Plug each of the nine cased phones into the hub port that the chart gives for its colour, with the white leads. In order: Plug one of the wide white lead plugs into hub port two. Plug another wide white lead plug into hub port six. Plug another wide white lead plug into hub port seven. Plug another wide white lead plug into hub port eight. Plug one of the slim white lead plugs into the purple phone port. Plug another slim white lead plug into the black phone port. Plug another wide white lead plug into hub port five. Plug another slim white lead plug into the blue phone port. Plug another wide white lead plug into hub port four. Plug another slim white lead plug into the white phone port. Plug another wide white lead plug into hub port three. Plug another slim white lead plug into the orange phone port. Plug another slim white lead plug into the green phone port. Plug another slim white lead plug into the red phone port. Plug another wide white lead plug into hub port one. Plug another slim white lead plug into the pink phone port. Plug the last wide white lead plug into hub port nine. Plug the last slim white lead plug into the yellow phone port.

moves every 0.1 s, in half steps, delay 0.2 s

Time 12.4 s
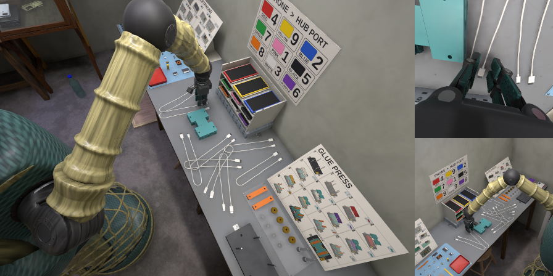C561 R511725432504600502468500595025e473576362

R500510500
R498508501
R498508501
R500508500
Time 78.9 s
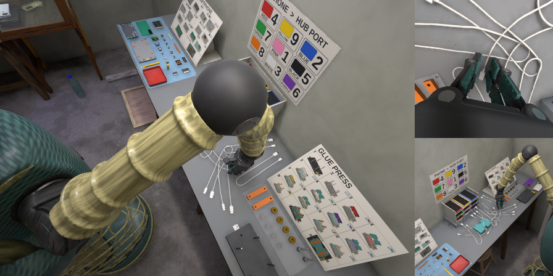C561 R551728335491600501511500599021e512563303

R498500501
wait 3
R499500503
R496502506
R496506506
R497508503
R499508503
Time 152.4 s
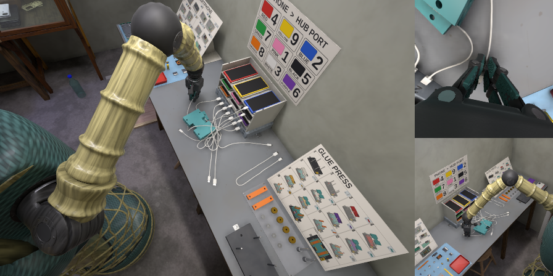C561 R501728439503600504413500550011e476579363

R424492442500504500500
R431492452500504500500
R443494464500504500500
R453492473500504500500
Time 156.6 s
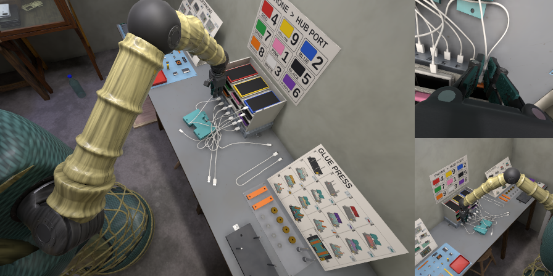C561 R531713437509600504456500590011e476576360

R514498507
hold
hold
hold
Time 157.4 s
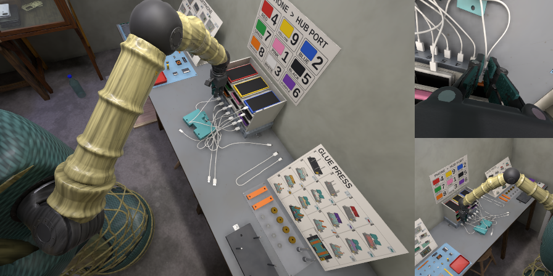C561 R532713438509600504456500590011e477576360

hold
R497498499500500500510
hold
hold
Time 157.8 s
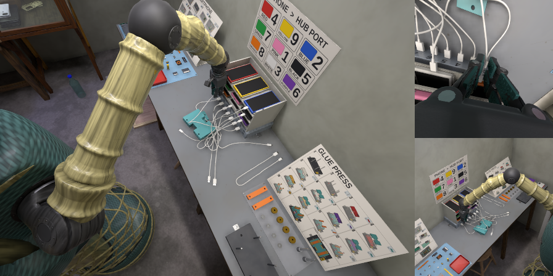C561 R532713437510599505456500590011e476576360

hold
R497498499
R489486494
R474472485500496500500
R455456467499482503500
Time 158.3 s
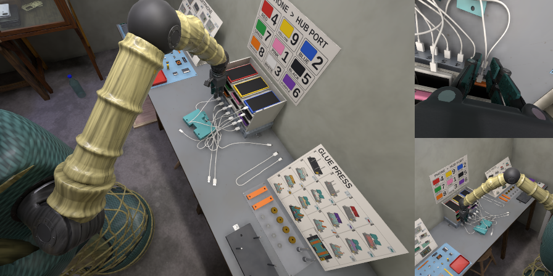C561 R531713437510599505456500590021e476575360

R440452448497464503500e501434438
R441466436497446503500e520440426
R448484431496432506500
R452498431494426507500
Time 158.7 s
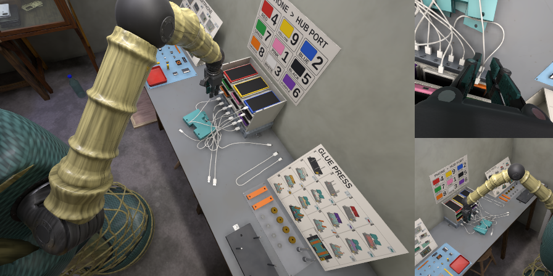C561 R523705431508600505444500583021e474565352

R455502432493426505500
R454504431493428503500
R454506431493428503500
R455514432492426501500
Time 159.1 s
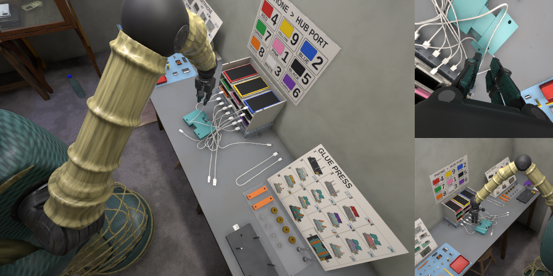C561 R512703416502600505410500544021e482557336

R458522433492426501500
R455532432491428500500
R455538432491428500500
R456548434493430499500
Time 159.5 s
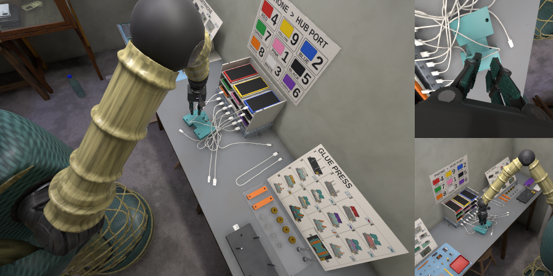C561 R504705403501600501400501497021e488555326

R461558441495436498500
R472566456495452498500e506524533
R482566475497472499500
R493550490500488500500
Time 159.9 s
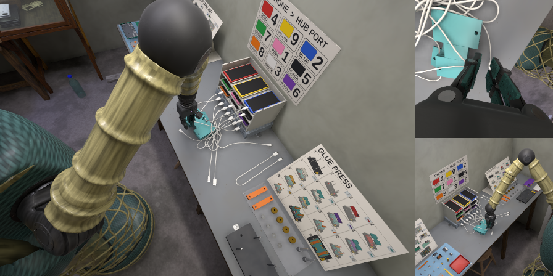C561 R493716387503600496419500442021e490556326

R498532496
R499514498
hold
hold
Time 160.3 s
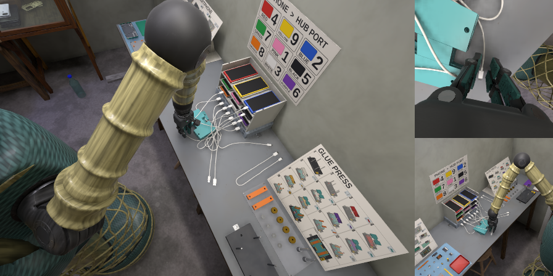C561 R491727383504600496427500431021e491561334

hold
R502502499500502500500
R503508497
R501510497499502498500
R499510498
R498510501
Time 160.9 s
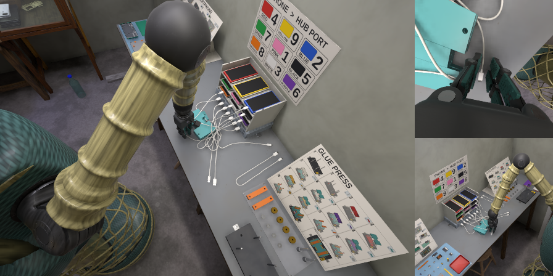C561 R491728383504600496426500432021e491562335

R500510500
R502510499
R500510500
hold
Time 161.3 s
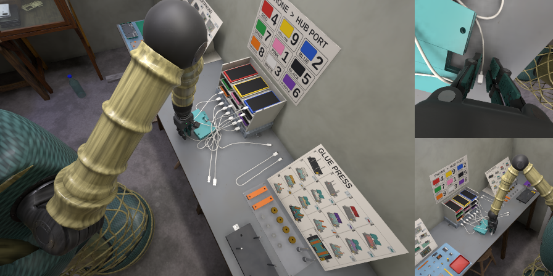C561 R492731383505600496426500433021e490563337

R498506501500500500479
hold
hold
hold
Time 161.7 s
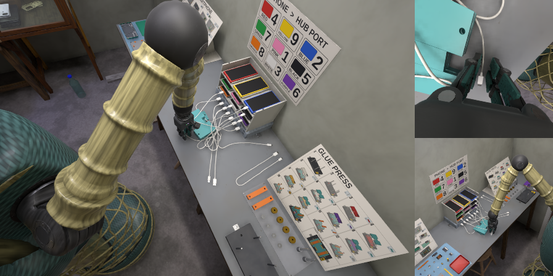C561 R491732383504600496426500433017e490564338

hold
hold
R500484500
R503460497500502500500
R508426488500506500500
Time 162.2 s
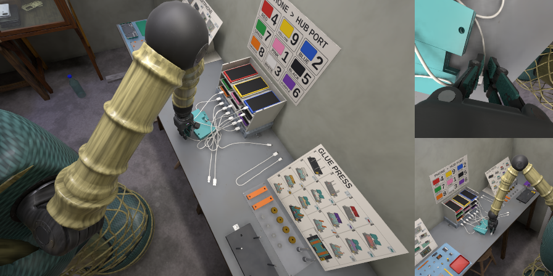C561 R491732383504600496426500433011e490564338

R516400476500510500500
R527390457498518501500
R539394444498526501500e510444369
R545394443498536501500
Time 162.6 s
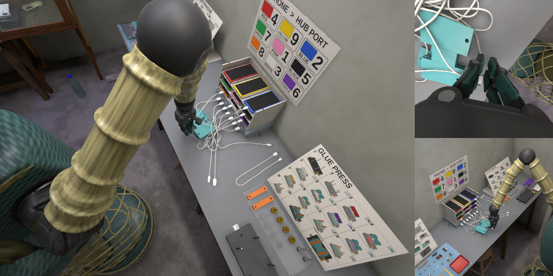C561 R494718380505600496423501436011e490555324

R546390451498546501500
R539390470498554501500
R532396488498558501500
R525418502498552501500
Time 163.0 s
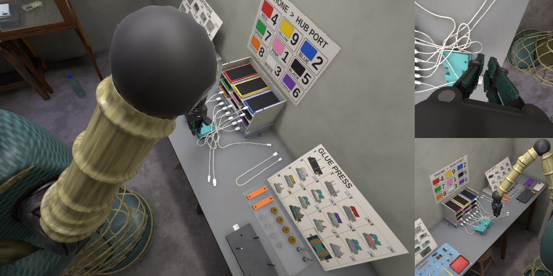C561 R503695369503600495409500458011e490543297

R517440510497544499500
R517448519499544498500
R514446527500548500500
R511448545500560500500
